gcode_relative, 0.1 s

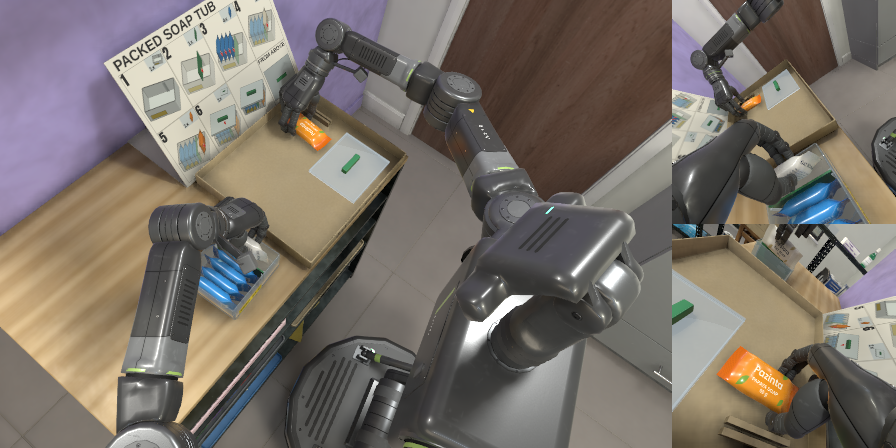R 523 -447 860, 1 3 -100, 28 96 3, 50, tips 15 13 125, 24 78 125, 7 79 125, -10 40 66, -21 39 59. L 444 -72 943, -6 0 -100, 16 99 -1, 17, tips 15 -31 124, 24 -63 125, 6 -63 125, -10 -43 56, -22 -42 51. Base. Camera 232 237 1733, 9 -47 -88, -90 -42 13

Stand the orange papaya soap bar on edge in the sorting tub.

T1 G91 G1 X0.0 Y0.0 Z0.0 A0.0 B0.0 C0.0 S32.9
T1 M100 (thumb) -0.1 7.5 -2.0
T1 M100 (index) -0.9 -3.3 -0.9
T1 M100 (middle) 0.0 -3.4 -1.0
T1 M100 (ring) 0.0 0.0 -1.0
T1 M100 (little) 1.0 -1.0 -1.0
T2 G91 G1 X-0.8 Y0.4 Z-3.1 A-0.6 B-1.0 C0.0 S2.6
